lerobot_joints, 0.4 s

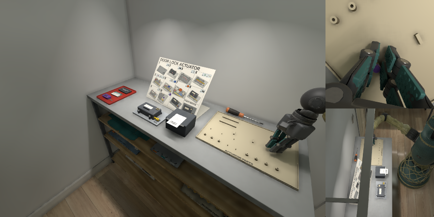R joints 143 107 60 126 -81 -109 -54, 436 -555 37, 3 16 -99, 99 -17 1, 13. Torso joints 483. Base. Camera 138 -16 491, 82 -14 -55, -17 -98 0
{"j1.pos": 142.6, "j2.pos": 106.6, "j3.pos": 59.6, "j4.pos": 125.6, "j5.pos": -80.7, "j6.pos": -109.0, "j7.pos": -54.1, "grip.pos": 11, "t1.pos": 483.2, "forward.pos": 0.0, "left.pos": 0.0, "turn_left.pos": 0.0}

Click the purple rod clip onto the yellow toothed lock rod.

{"j1.pos": 142.8, "j2.pos": 106.3, "j3.pos": 60.0, "j4.pos": 125.3, "j5.pos": -79.9, "j6.pos": -109.4, "j7.pos": -53.9, "grip.pos": 0, "t1.pos": 483.3, "forward.pos": 0.0, "left.pos": 0.0, "turn_left.pos": 0.0}
